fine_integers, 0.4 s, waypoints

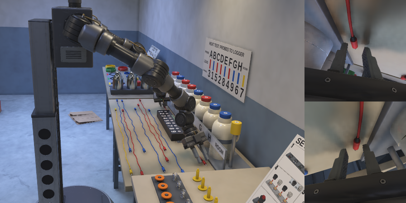R 629 -432 785, 31 -59 -74, 95 26 18, 29. L 631 369 785, 32 59 -74, -94 28 -18, 29. Base. Camera 118 -1598 1460, 20 93 -31, 98 -20 5
62851,-43191,78513,15443,18967,-3739,2941,63134,36877,78478,-15210,19054,3740,2917,0,0,0

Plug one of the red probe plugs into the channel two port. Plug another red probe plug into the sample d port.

62375,-42918,77915,15312,19294,-4280,2341,62687,36624,77945,-15206,19414,4273,2317,1,2,2
